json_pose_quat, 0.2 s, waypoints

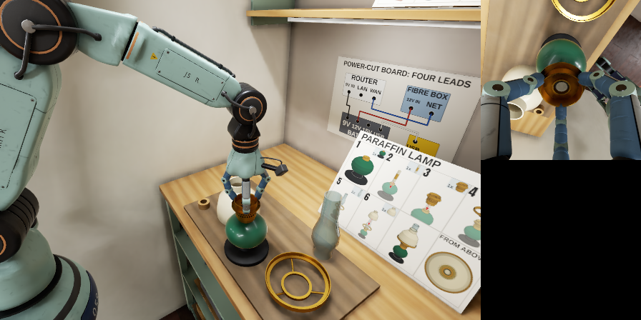R 475 -37 189, 0 0 -100, -99 -13 0, 53, tips 0 -34 146, 30 17 146, -30 18 146. Camera 266 -525 613, 32 80 -50, 92 -39 -2
{"arm": {"position": [0.475, -0.037, 0.189], "rotation": [0.000, -0.750, 0.661, 0.002], "gripper": 0.053, "thumb": [0.000, -0.034, 0.146], "index": [0.030, 0.017, 0.146], "middle": [-0.030, 0.018, 0.146]}}

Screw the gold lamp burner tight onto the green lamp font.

{"arm": {"rotation": [0.000, -0.751, 0.660, 0.002], "gripper": 0.040, "thumb": [0.000, -0.033, 0.146], "index": [0.030, 0.017, 0.147], "middle": [-0.029, 0.018, 0.146]}}
